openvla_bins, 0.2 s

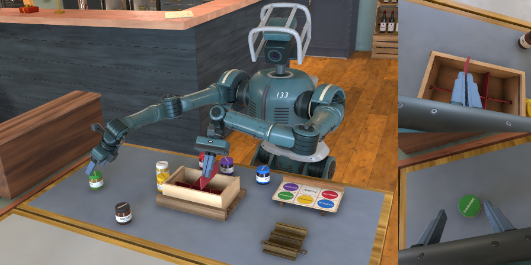R -381 128 1628, -48 67 56, 44 -37 82, 69. L 24 139 1480, -23 96 -17, -89 -13 44, 2. Base. Camera 840, -5 -92 -40

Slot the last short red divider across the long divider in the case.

128 128 128 128 128 128 161 128 133 128 128 128 128 0 128 128 128
